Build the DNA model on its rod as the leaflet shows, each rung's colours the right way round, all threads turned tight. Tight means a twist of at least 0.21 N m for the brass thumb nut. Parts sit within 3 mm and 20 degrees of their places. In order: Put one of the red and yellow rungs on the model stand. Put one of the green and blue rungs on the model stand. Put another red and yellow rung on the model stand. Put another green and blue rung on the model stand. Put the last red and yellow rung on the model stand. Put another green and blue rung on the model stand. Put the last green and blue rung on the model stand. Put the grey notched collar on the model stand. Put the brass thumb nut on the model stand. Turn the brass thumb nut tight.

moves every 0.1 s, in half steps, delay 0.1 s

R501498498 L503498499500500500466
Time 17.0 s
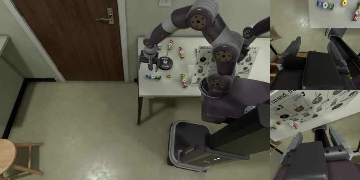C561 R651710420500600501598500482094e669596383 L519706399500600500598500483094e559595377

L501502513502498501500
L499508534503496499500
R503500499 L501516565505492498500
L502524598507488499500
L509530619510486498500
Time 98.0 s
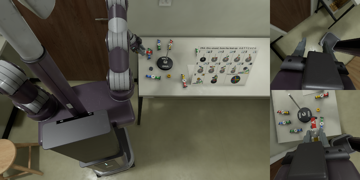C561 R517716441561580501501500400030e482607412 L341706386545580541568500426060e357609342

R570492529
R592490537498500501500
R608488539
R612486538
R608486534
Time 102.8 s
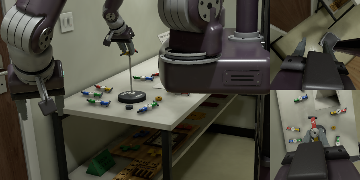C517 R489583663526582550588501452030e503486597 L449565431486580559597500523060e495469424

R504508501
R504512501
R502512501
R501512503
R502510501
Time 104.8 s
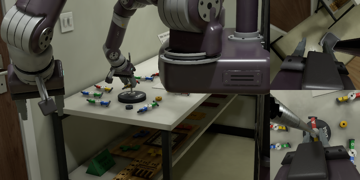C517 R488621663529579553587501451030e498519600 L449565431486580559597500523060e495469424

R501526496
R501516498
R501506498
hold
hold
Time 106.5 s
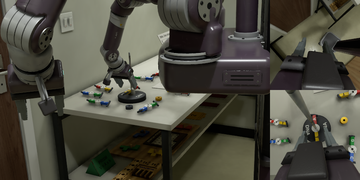C517 R484617658526578557590502457060e495513596 L449565431486580559597500523060e495469424

R459490485503438497500
R457502484501434498500
R459508483498434499500
R460510481496436499500e512492513 Le500502500
R463508480496438499500
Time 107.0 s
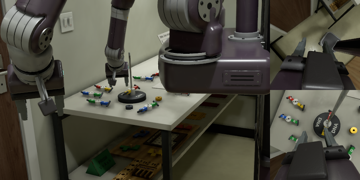C517 R472616654492577563599500513060e496508597 L449565431486580559597500523060e495469424

R463506478497438501500
R463504474497438501500
R465500474497438501500
R467504475497440501500
R471508474497444501500
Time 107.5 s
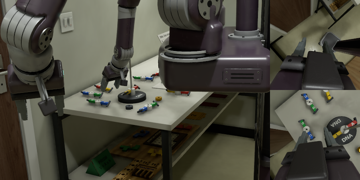C517 R462618647460578548576500564060e501508600 L449565431486580559597500523060e495469424

R475516482498456499500
R480522491498470499500
R484520498500482500500
R491514501500492500500
R494508504
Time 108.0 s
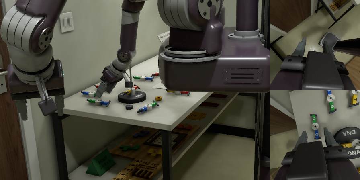C517 R457623644449580533554500584060e503513602 L449565431486580559597500523060e495469424

R497506503
hold
R501500498
hold
hold
hold
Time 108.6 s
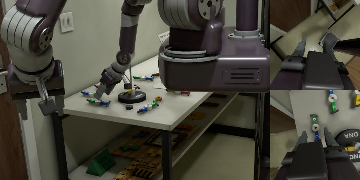C517 R455624644449580532553500585060e502516602 L449565431486580559597500523060e495469424

R496512505
R490528511
R483534513
R483530513
R486522510
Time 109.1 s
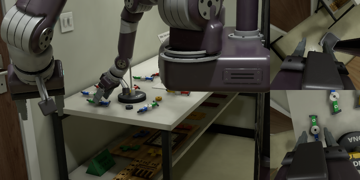C517 R452630647449580532553500585060e502522602 L449565431486580559597500523060e495469424

R492516505
R497506503
hold
hold
R501498498
hold
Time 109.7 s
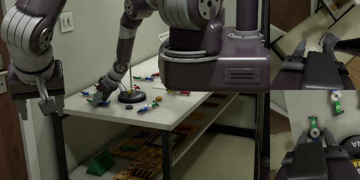C517 R450634648449580532553500585060e502528601 L449565431486580559597500523060e495469424

hold
R503498499500500500460
R503498499500500500460
R503498499500500500460
R501498498500500500471
R500494500
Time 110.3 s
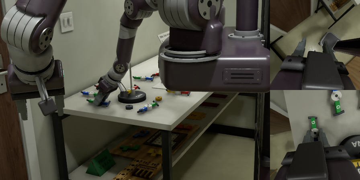C517 R451634648449580532553500585030e502528601 L449565431486580559597500523060e495469424

R500480500
R501458503501502503500
R505428508502508505500
R512404513502516507500
R523390523503528510500
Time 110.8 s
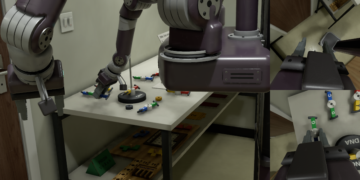C517 R451623650448578536557501582030e502520602 L449565431486580559597500523060e495469424

R534388534506536513500
R545390546510542512500
R552394551512544509500
R556396550509544503500
R560398545506542500500
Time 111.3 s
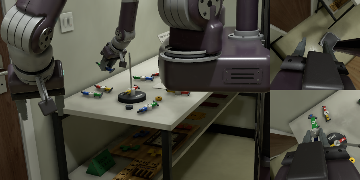C517 R463591662459569560584502555030e506491599 L449565431486580559597500523060e495469424

R573404533501542498500
R586416521496540494500
R595438507489538494500
R596464495483534494500
R580486491483526494500
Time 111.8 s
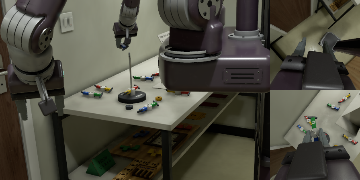C517 R486573666484574565597501523030e515472595 L449565431486580559597500523060e495469424

R559502490486520497500
R538514490490512498500
R522516493494506498500
R512512496498504499500
R505508498
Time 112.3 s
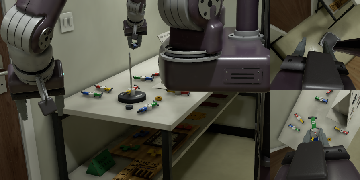C517 R495575664492579560599500513030e517471596 L449565431486580559597500523060e495469424

hold
hold
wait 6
R501500498
R496500499499500502500
R491502497
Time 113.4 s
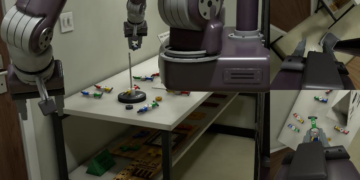C517 R494576664492579560599500512030e517472597 L449565431486580559597500523060e495469424

R491502497499500504500
R490500498
R490500498499500504500
R490500498
R491500497499500504500
